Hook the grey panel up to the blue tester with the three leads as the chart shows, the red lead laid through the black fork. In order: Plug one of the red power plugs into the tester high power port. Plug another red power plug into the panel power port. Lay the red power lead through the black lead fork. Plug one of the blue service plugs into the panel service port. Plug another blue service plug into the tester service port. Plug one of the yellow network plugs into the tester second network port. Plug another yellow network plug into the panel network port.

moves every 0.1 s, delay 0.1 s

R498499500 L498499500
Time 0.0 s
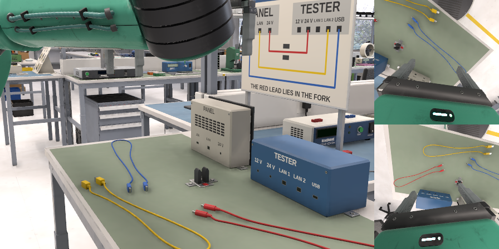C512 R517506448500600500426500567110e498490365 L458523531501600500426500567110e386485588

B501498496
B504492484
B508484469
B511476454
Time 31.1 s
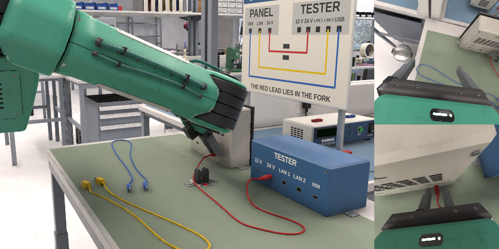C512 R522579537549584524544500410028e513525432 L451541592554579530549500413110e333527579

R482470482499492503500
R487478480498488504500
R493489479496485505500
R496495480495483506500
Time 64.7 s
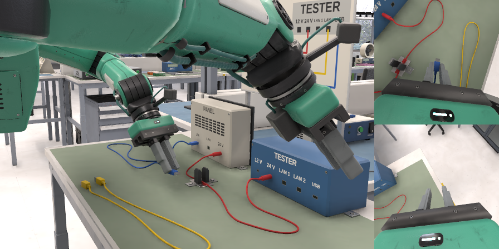C512 R553541377561579507512500401028e472487295 L492574477543579457430500429015e433515586

hold
L500499500
L506499496500496500500e508502495
L514499492500492500500e515507489
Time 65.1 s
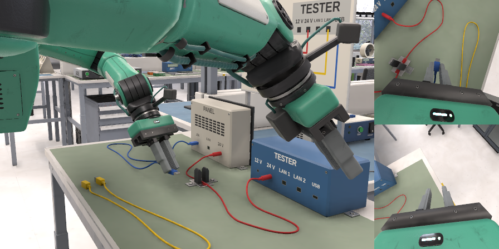C512 R553541377561579507512500401028e472487295 L493574477543580457430500429015e434515585

L523500488500487499500e521514482
L529500486500483499500
L531500484500481499500
L532500484500481499500
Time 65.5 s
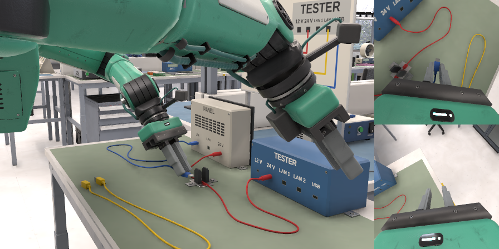C512 R553541377561579507512500401028e472487295 L503574472551579467446500416015e444522575

L531500485501481499500
L531499485501480500500e529512464
L531499484500480499500e528510463
L531499484500481499500
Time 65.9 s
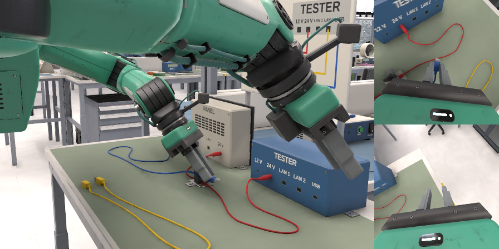C512 R553541377561579507512500401028e472487295 L517574465558580483472500404015e455528560

L530499485500481499500
L530499485500481499500
L530500485501481499500
L530499484501482499500e521502456
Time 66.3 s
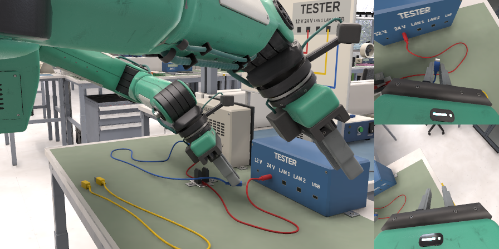C512 R553541377561579507512500401028e472487295 L531574458561579500500500400015e465532543

L529499484500481499500e524489457
L529499485500481499500e527476458
L530499486500481500500e525475455
L530500487500483500500e519481455
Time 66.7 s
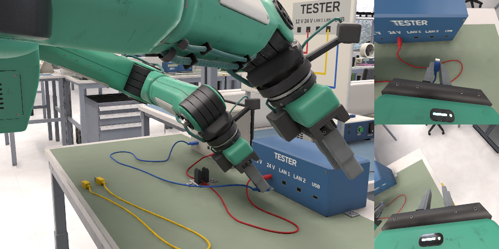C512 R553541377561579507512500401028e472487295 L546575450558579519531500405015e475525525

L530504493500486499500e513485462
L529510501500491499500e508491471
L524511507500496499500
L517510509500499500500
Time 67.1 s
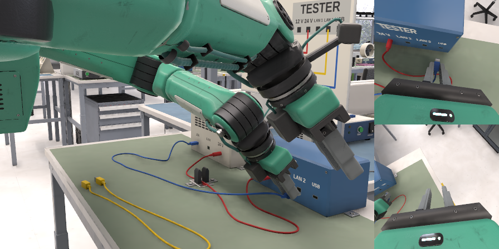C512 R553541377561579507512500401028e472487295 L557578449555579528545500411015e479521512

L507505506
L501501502
hold
hold
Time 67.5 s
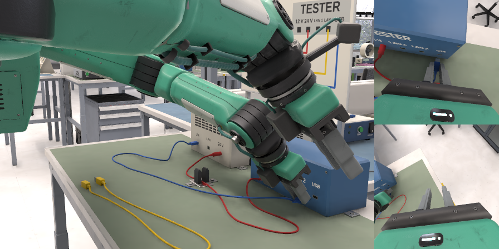C512 R553541377561579507512500401028e472487295 L561580450555579528545500411015e478521512

hold
L502498500499500501500
L505498500498499501500
L505498501
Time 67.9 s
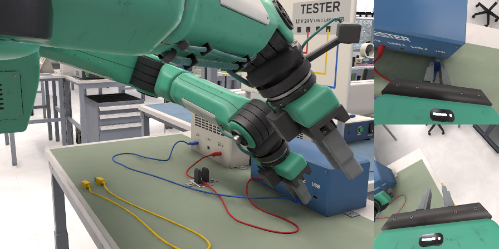C512 R553541377561579507512500401028e472487295 L562580450554580527546499411015e479521511

L503498502499500500500
L503498503
L504498503
L504499503
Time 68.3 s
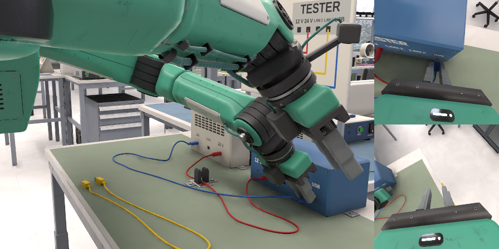C512 R553541377561579507512500401028e472487295 L564580451554580526545499411015e479521510

L504499503
L505499504
L507500505
L509500506
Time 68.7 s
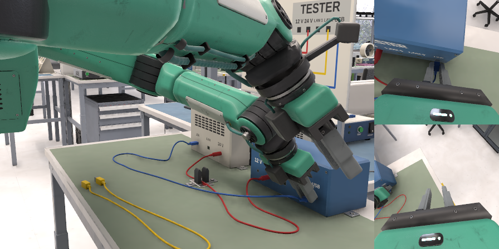C512 R553541377561579507512500401028e472487295 L565580451553581526545499411015e479521510

L509500506
hold
hold
L501500502
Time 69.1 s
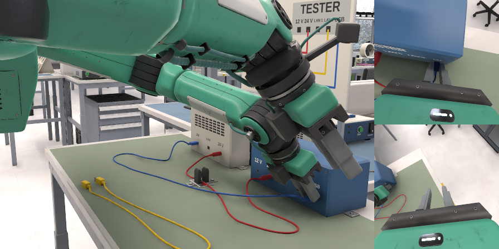C512 R553541377561579507512500401028e472487295 L566580452553581526545499411015e479521509

L498499500
L497499500
hold
hold
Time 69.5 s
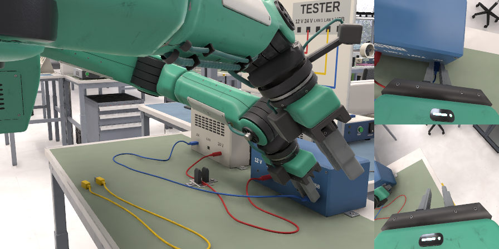C512 R554541377561579507512500401028e472487295 L566580452554580526545499411015e479521510

hold
hold
L497499500500500500513
hold
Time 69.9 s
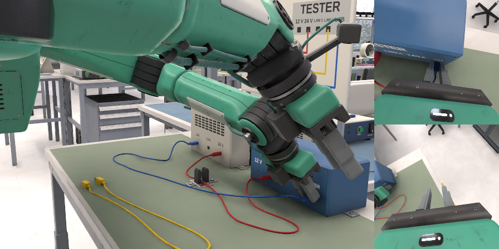C512 R554541377561579507512500401028e472487295 L566580452554580526545499411016e479521510

hold
hold
L496493499
L490484495
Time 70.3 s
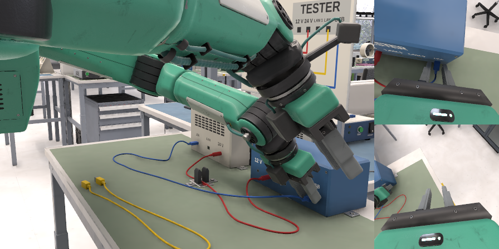C512 R553541377561579507512500401028e472487295 L565578451554580526545499411028e479520511

L480475498500499500500
L470469505501499501500
R495499506500498500500 L464472519501498501500
R490502515500494500500 L463482534501497500500
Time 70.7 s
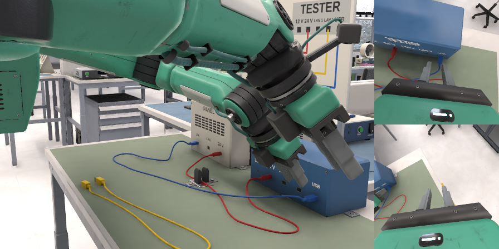C512 R553541378561579508513501401028e472487295 L554568453553580528546500411028e479517520

R484505525500489500500 L464489543500497500500
R479507535500484500500 L465491546500497500500
R475508540500481500500 L464491546500497500500
R474509541500481499500 L464491545501497500500
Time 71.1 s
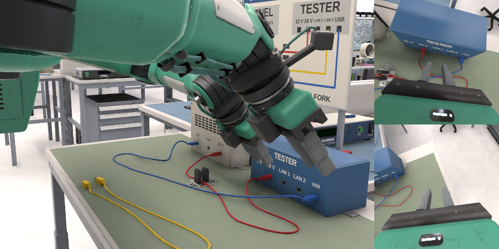C512 R545544391557579521533500406028e475489296 L539564472553580530550499413028e472516541

R473509542500481499500 L464491545501496501500e479494543
R473510542500480500500 L464491545500496501500e480481543
R473510542500480500500 L464492546500497500500e477479543
R472509542500480500500 L464491546501497500500e472487542
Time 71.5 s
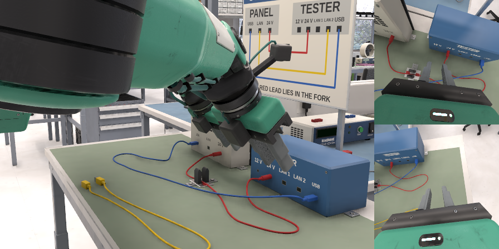C512 R535549409550579536559500419028e483494301 L525560491551579532553499415028e463510560

R472508541500481500500 L464491545500496501500e468493540
R471509540501481500500 L463491545500496501500e465492539
R470510539501480500500 L464492545501497500500e462491538
R469510539500480500500 L464492546501497500500e458490537
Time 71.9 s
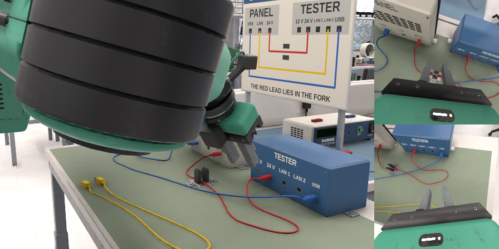C512 R523553426537579549580500439028e493501308 L510557510550579535557500418028e448507577

R468509538500481500500 L464491546500497500500
R467509537500481500500e525515526 L463491545500496500500
R467509536500480500500 L463491544
R467509536500480500500 L464491544500497501500
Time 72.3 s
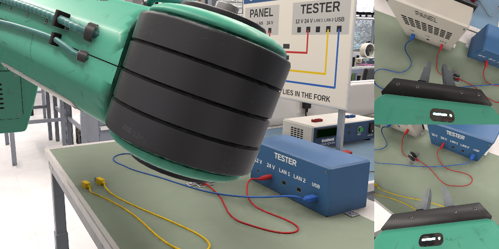C512 R510557442522579557593500464028e503508319 L495553529549579537561500420028e427503592

R465510535500481500500 L465491545500496500500e440487524
R464510534500481500500 L464491545500496500500e436486520
R464510532500480500500 L464492544500497500500
R463510532501480500500 L464492543500497500500
